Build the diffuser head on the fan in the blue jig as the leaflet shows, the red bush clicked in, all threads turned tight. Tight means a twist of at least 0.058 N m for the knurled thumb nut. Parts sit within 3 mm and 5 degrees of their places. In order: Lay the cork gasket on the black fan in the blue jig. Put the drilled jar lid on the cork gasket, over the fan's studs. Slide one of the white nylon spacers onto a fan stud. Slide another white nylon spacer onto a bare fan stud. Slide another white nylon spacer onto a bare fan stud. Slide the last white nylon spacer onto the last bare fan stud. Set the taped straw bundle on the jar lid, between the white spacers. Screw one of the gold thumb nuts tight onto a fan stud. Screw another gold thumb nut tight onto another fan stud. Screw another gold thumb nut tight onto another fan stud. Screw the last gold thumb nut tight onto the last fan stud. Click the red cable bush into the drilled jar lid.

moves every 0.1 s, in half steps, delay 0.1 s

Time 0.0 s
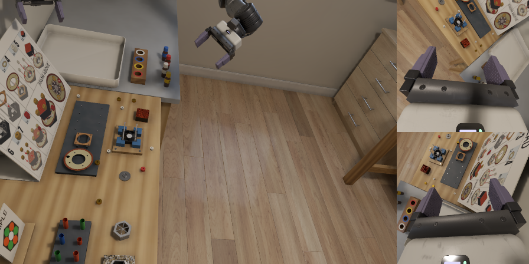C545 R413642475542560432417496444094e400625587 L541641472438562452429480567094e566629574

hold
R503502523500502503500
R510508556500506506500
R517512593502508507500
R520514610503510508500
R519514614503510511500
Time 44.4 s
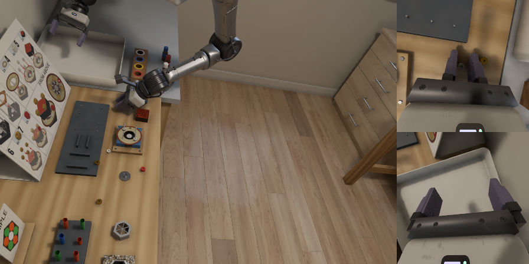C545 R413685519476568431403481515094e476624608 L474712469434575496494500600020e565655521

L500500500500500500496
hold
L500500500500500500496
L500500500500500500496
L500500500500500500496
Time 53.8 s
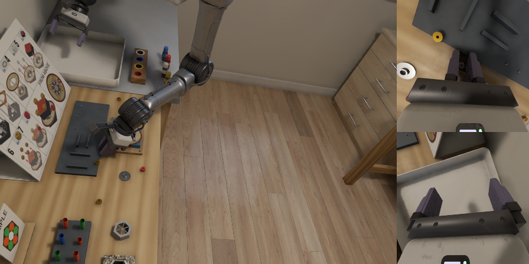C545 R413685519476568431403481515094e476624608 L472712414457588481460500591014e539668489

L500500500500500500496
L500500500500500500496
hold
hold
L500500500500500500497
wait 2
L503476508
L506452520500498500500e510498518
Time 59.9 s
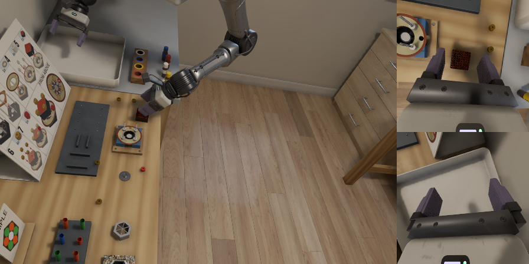C545 R413685519476568431403481515094e476624608 L496700462434575499498499600065e578648523

L487536502
L493532499499500499497
L499526499
L500522500
L500520500
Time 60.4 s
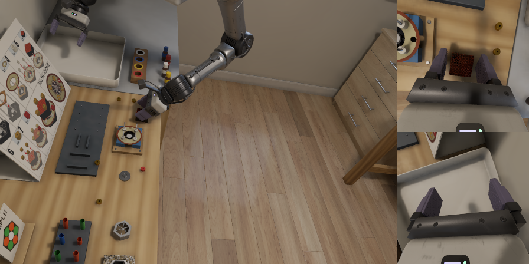C545 R413685519476568431403481515094e476624608 L494708462435576499498500600058e575650522

L500518500
hold
hold
L500500500
L500500500500500500497
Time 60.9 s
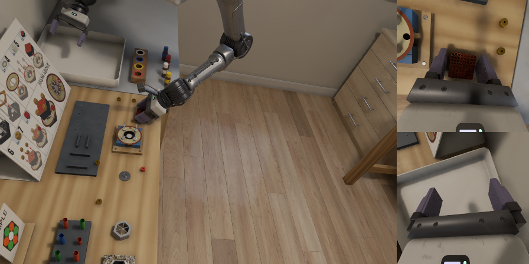C545 R413685519476568431403481515094e476624608 L494711462435576499498500600058e574651522

hold
L500500500500500500496
L500500500500500500497
hold
L500500500500500500497
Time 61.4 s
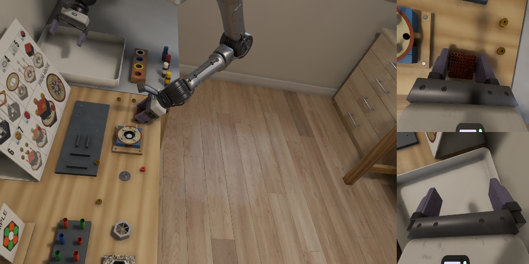C545 R413685519476568431403481515094e476624608 L494711462435576499498500600052e574651522

hold
L500500500500500500497
hold
L500500500500500500497
hold
hold
L500500500500500500496
L500500500500500500508
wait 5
L500468497
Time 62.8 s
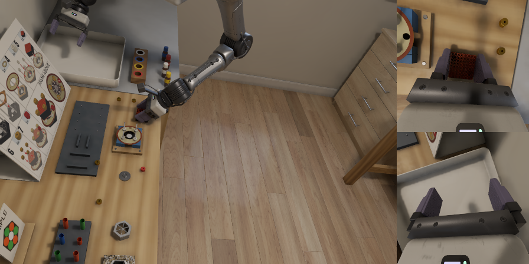C545 R413685519476568431403481515094e476624608 L494711462435576499498500600046e574651522

L498436493
L495416476
L492418456500498500500
L485436428
L482458409500496500500e480538423
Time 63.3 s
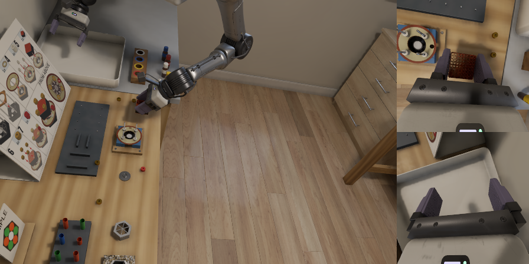C545 R413685519476568431403481515094e476624608 L492693453435576498497500600046e574653518

L482482400500494500500e475540413
L483496404
L487504424500496500500
L489502445
L495502473
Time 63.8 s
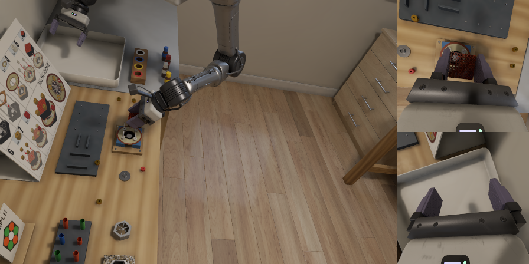C545 R413685519476568431403480515094e476624608 L489691432435576496494500600046e568661499

hold
L500502500
hold
hold
L492504500
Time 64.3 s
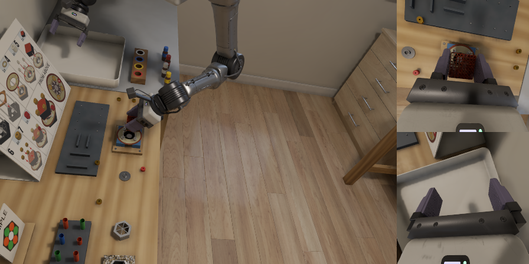C545 R413685519476568431403481515094e476624608 L488691431435576496494500600046e567661498

L483510500
L484514502
L494514500
L501518501
L501524501
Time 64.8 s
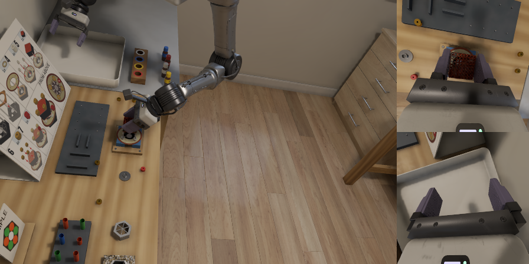C545 R414685519476568431403481515094e476624608 L486695431435576496494500600046e565662498

L499528501
L500528500
L500524500
L500516500
L500508500
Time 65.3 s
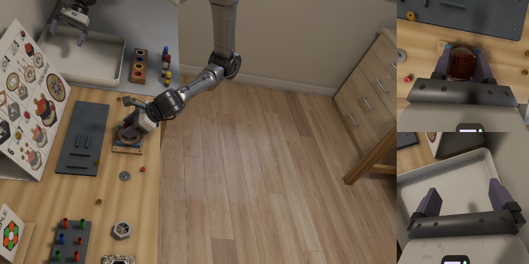C545 R413685519476568431403481515094e476624608 L486701431435576496494500600046e564662499

hold
hold
L500500500500500500510
L500500500500500500508
hold
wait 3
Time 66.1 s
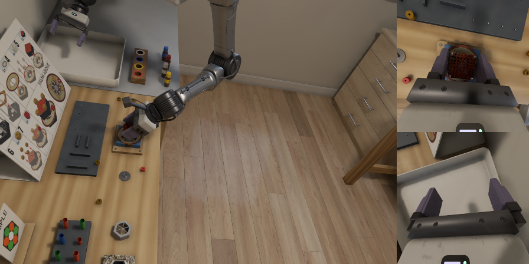C545 R413685519476568431403481515094e476624608 L486701431435576496494500600054e564662499

L501484499
L500456497
L498450476497506492497
L490470441494516480500
L485494408492526471497
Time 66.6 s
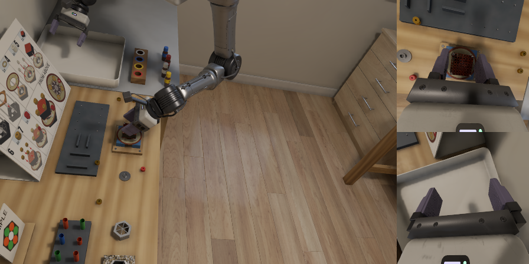C545 R414685520476568431403481515094e476624608 L486694428438578497497501600051e564663491

L483508396491528466500
L486514396492528465497
L486514399492528465500
L486512396492530465497
L486512396491530466500
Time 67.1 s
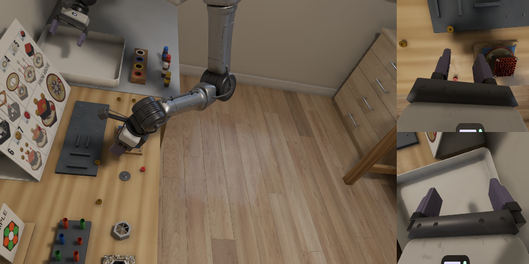C545 R413685519476568431403480515094e476624608 L482696402464593503523505597042e553661456

L486514396491528466497
L486514396491528466500
L486516401491526469497e439454407
L486522413492522473500
L491530434494516480500
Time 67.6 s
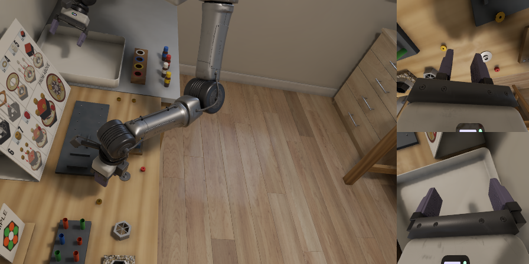C545 R413685519475568431403480515094e476624608 L479700375493600502547502588036e538651431

L493534461
L497528483498502496500
L500516494499500499500
L499504499499500501497
hold
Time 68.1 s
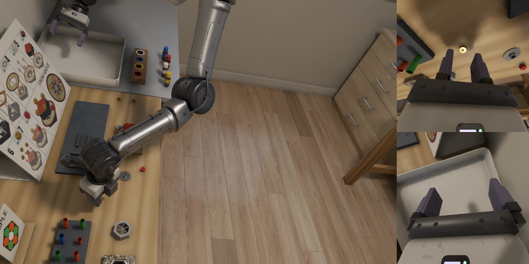C545 R413685519476568431403480515094e476624608 L478706368500600500552500585036e532648428

L501500501500500500500
hold
hold
hold
hold
L499514501500500500496
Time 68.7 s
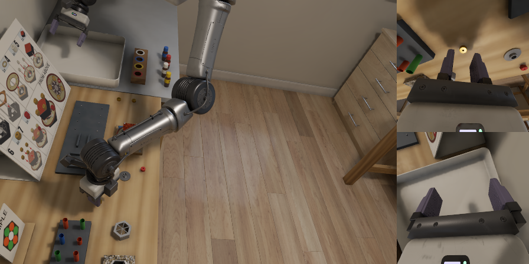C545 R413685519476568431403481515094e476624608 L478706368500600500552500585033e532648428

L496528502
L496534504500500500496
L499528501
L500524500
L500518500
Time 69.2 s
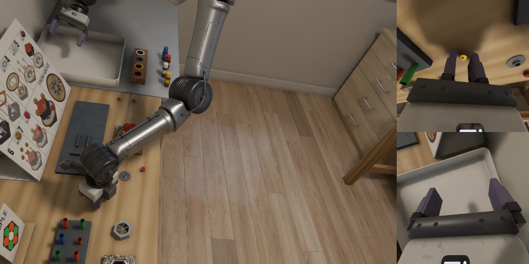C545 R413685519476568431403480515094e476624608 L478713368500600500552500585025e529649429

L499510501
hold
L500500500
L500500500500500500496
hold
L500500500500500500496
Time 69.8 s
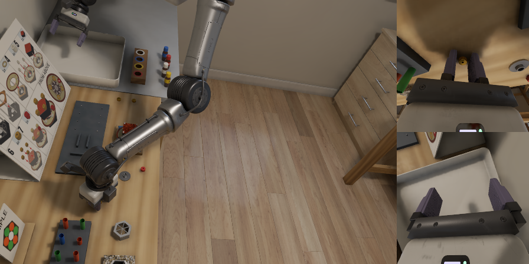C545 R413685519476568431403481515094e476624608 L477715368500600500552500585025e529649429

hold
L500498500500500500496
hold
L500500500500500500496
hold
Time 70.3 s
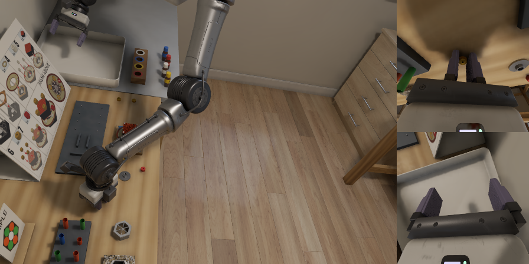C545 R413685519476568431403481515094e476624608 L477714368500600500552500585015e529649429

L500502500500500500496
hold
L500502500500500500496
L500502500500500500505
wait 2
L502470504
L503440514500496500500
L511428538500486500500
L517438566501478501500e556524537
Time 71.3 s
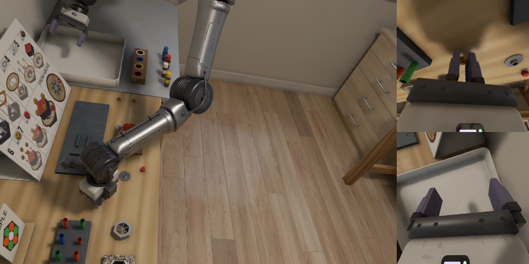C545 R413685519476568431403481515094e476624608 L478706370500600499550501586015e534651431

L524460591501470501500e561532555
L528478604501466499500
L529488612501464499500
L527488614501462499500
L529490612501462499500
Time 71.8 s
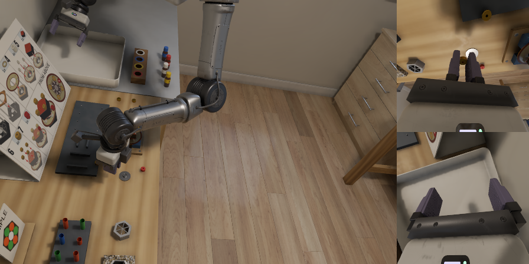C545 R413685519476568431403481515094e476624608 L484698394500600499525501597015e547659449

L528490610501462499500e538526588
L528490610500464500500e538520591
L528490610501464501500e532516594
L525490604501466501500e527512594
L522492593501470499500e522506584
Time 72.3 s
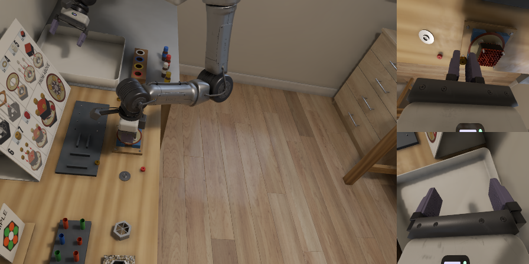C545 R413685519476568431403481515094e476624608 L490695422499600500492500600015e556665473

L519492570501476499500
L513494551500482500500
L506498525
L502500510
hold
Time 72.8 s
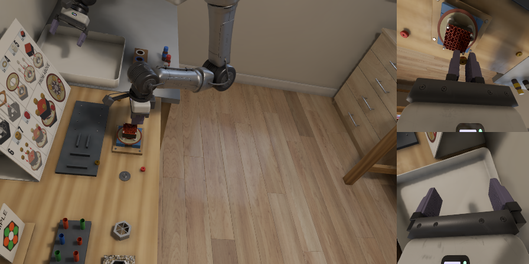C545 R413685519476568431403481515094e476624608 L494694437499600500476500597015e558665484

hold
L500512500501500499500
L500522497
L500520497
L500512500500508500500
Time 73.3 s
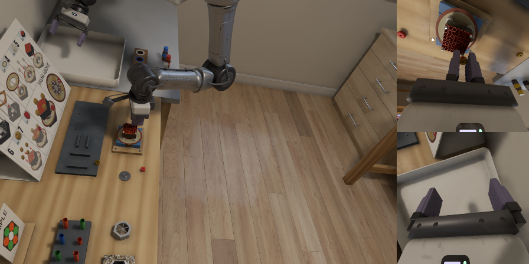C545 R413685519476568431403480515094e476624608 L494696436500600500477500597015e558665484

L500506500500550500500e530490460
L500502500500596500500
L501500499500620500500
L500500500501624501500e550466404
L500500500501626501500
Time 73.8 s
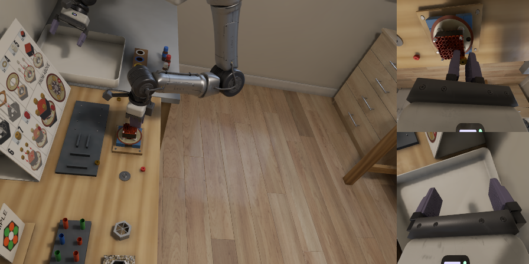C545 R413685519476568431403481515094e476624608 L494697436501600500541500591015e569660467

L500500500500626500500
L500500500500626500500
L500500500500626500500
L499500499501626501500e511458422
L499500499500626500500
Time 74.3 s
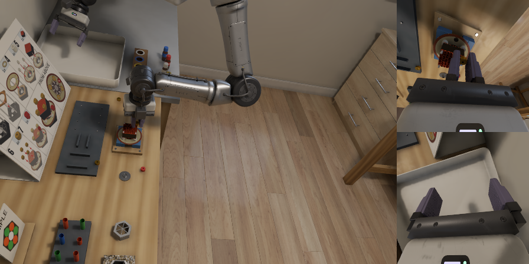C545 R413685519476568431403481515094e476624608 L494698436500600499600500503015e575649447

L499500499500626500500
L499500499500624500500
L499500499500626500500
L499500499500626500500
L499500499500626500500
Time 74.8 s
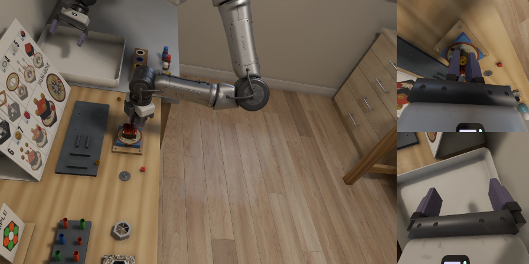C545 R413685519476568431403481515094e476624608 L494698436500600500546500411015e575640432

L499500499500626500500
L499500499500626500500
L499500499500626500500
L499500499500626500500e482464458
L497500500500626500500
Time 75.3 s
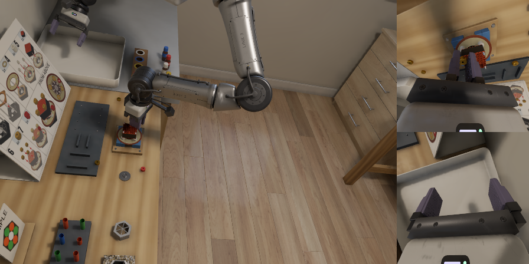C545 R413685519476568431403481515094e476624608 L494698436500600500440500420015e572631421

L497500500499626501500
L497500500499626501500
L499500501500626500500
L499500501500626500500
L499500501500626500500
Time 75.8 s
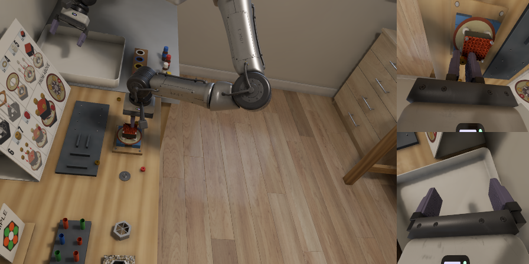C545 R413685519476568431403481515094e476624608 L494698436500600500402500518015e567623412

L500500500500626500510
L500500500500626500507
L500500500500618500500
L500500500500576500500
L500500500500530500500
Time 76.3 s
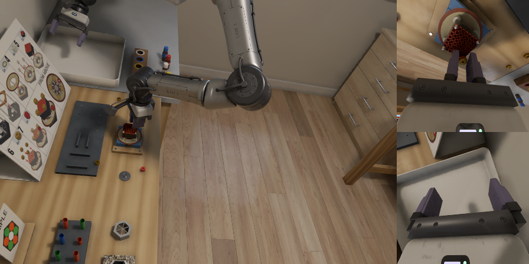C545 R413685519476568431403481515094e476624608 L494698436500600500469500595022e561616406

hold
hold
hold
hold
L500500500500450500500
L500500500500400500500
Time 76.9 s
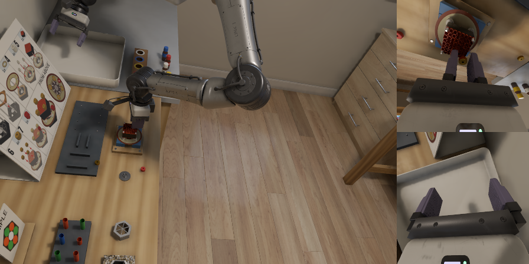C545 R413685519476568431403481515094e476624608 L494698436500600500463500593022e562617406

L501500501500376500500
L500500500500374500500
L500500500500374500500e522528526
L500500500500374500500
L500500500500374500500
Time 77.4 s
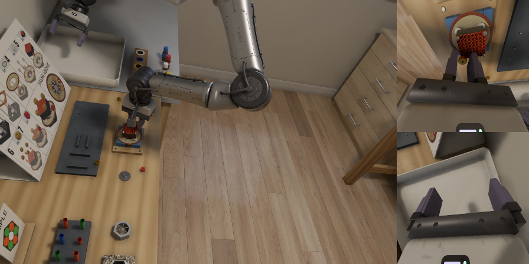C545 R413685519476568431403481515094e476624608 L494698436500600500400500508022e568625414

L500500500500374500500
L500500500500374500500
L500500500500374500500
L500502500500374500500
L500502500500374500500
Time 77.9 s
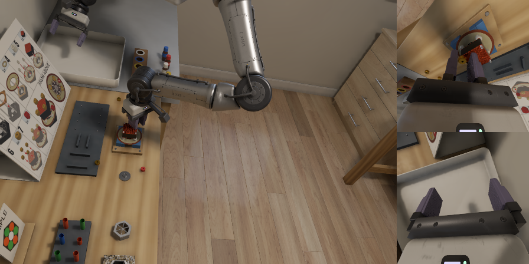C545 R413685519476568431403481515094e476624608 L494698436500600500449500414022e573633423

L499500501500374500500
L500500500499374499500
L500500500499374499500
L500500500500374500500e507530542
L500500500499374501500
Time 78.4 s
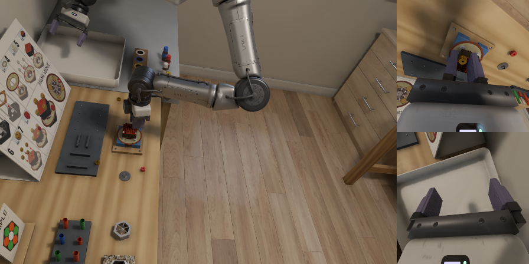C545 R413685519476568431403481515094e476624607 L494698436500600500555500416022e575642434

L500500500500374500500
L499500501500374500500
L499500501500374500500
L500500500500374500500
L500500500500374500500
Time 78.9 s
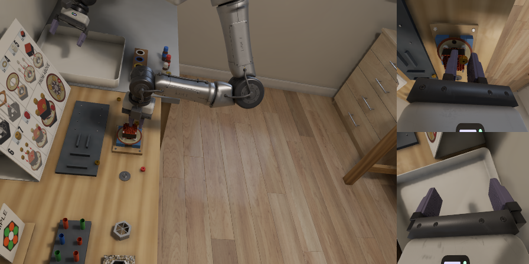C545 R413685519476568431403481515094e476624607 L494698436500600500599500513022e574651450

L500502500499374499500e482538574
L500502500499374499500
L500500500500374500500
L499500501500376500496
L499500501499376499500e452530592
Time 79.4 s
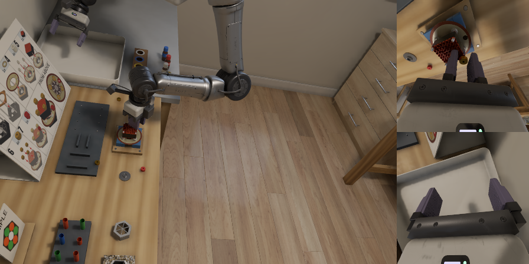C545 R413685519476568431403481515094e476624607 L494698436500600501532499595022e567661472

L500500500499382499496
L500500500499424499500
L500500500500478500496
L500498497499546501500e527492460
L500498497499596501496
